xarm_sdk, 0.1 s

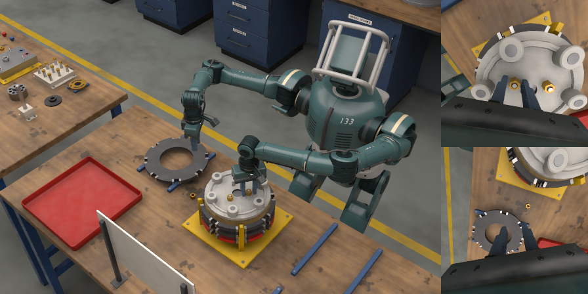R 419 -378 233, 0 0 -100, 87 50 0, 29. L 441 -109 180, 1 1 -100, 81 -59 0, 29. Base. Camera 1380 627 1490, -54 -50 -68, -65 76 -3
right.set_servo_cartesian([419.4, -378.5, 232.9, -179.9, 0.1, 119.7])
right.set_gripper_position(227)
left.set_servo_cartesian([441.2, -109.0, 179.5, -180.0, -1.0, 53.8])
left.set_gripper_position(225)
base.move(0.0, 0.0, 0.0)

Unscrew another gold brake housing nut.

right.set_servo_cartesian([419.5, -378.6, 232.4, -179.8, 0.1, 119.6])
left.set_servo_cartesian([440.4, -109.5, 179.6, -179.4, -0.7, 24.4])
base.move(-0.1, 0.0, 0.0)
